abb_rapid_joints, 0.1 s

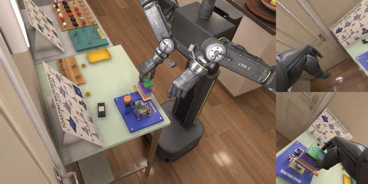R joints 135 1 -119 118 87 -67 123, 414 41 243, 0 -1 -100, 98 -19 1, 23, tips 13 14 105, 12 62 105, 6 38 53, -9 35 47, -18 35 43. L joints 143 66 -110 112 95 -81 43, 471 280 420, 0 0 -100, -100 4 0, 33, tips 13 -8 105, 12 -70 105, 5 -37 62, -9 -34 56, -18 -32 50. Torso joints 739. Base. Camera 926 606 1046, -41 -50 -76, -81 58 6
T_ROB_R: MoveAbsJ [135.3,1.2,-118.7,118.2,87.3,-67.4,123.4], vmax, fine, tool0;
T_ROB_R: g_MoveTo 23.0;
T_ROB_R: Set_thumb [12.8,14.4,104.6];
T_ROB_R: Set_index [12.2,62.0,105.2];
T_ROB_R: Set_middle [5.7,38.1,52.7];
T_ROB_R: Set_ring [-8.8,35.4,47.2];
T_ROB_R: Set_little [-18.3,35.1,42.7];
T_ROB_L: MoveAbsJ [142.6,65.8,-110.4,112.1,94.7,-81.0,43.0], vmax, fine, tool0;
T_ROB_L: g_MoveTo 32.9;
T_ROB_L: Set_thumb [13.0,-7.9,104.5];
T_ROB_L: Set_index [12.4,-70.2,105.3];
T_ROB_L: Set_middle [5.5,-36.7,62.1];
T_ROB_L: Set_ring [-8.6,-33.7,55.7];
T_ROB_L: Set_little [-18.2,-32.5,49.9];
Set_torso [739.4];
Set_base [0.0,0.0,0.0];

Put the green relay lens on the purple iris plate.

T_ROB_R: MoveAbsJ [133.5,-0.1,-120.2,118.6,84.7,-66.7,126.1], vmax, fine, tool0;
T_ROB_R: g_MoveTo 7.5;
T_ROB_R: Set_thumb [13.6,27.2,102.6];
T_ROB_R: Set_index [14.5,48.7,102.5];
T_ROB_R: Set_middle [5.7,38.2,52.7];
T_ROB_R: Set_ring [-9.0,35.6,47.1];
T_ROB_R: Set_little [-17.9,35.1,42.5];
T_ROB_L: g_MoveTo 32.7;
T_ROB_L: Set_thumb [12.9,-8.3,104.5];
T_ROB_L: Set_index [12.4,-70.3,105.3];
T_ROB_L: Set_middle [5.5,-36.7,62.2];
T_ROB_L: Set_ring [-8.6,-33.7,55.9];
T_ROB_L: Set_little [-17.4,-32.3,49.3];
Set_base [0.1,-0.1,0.0];
